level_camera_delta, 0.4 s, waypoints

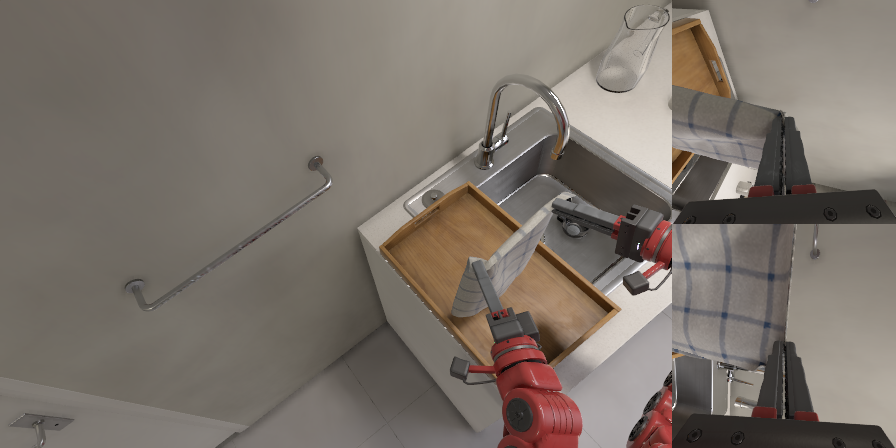R 260 666 381, -70 26 67, -15 -96 23, 2. L 108 667 277, -14 20 97, -21 -96 17, 3. Camera 1924, -17 85 50, 98 20 0

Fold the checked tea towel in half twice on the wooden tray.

R499501499500501500498 L501500501500500500498
